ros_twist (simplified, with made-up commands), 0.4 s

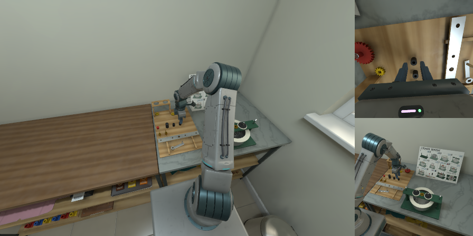R 577 -38 58, 0 0 -100, -100 3 0, 33. Base. Head -14 46. Camera 2 130 697, 68 -17 -72, -25 -97 0

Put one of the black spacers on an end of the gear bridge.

twist: {linear: {x: 0.001, y: 0.000, z: -0.042}, angular: {x: 0.01, y: 0.02, z: -0.02}}
gripper: {position: 0.033}
cmd_vel: {linear: {x: 0.000, y: 0.000}, angular: {z: 0.000}}
head: {pan: 0.00, tilt: 0.00}
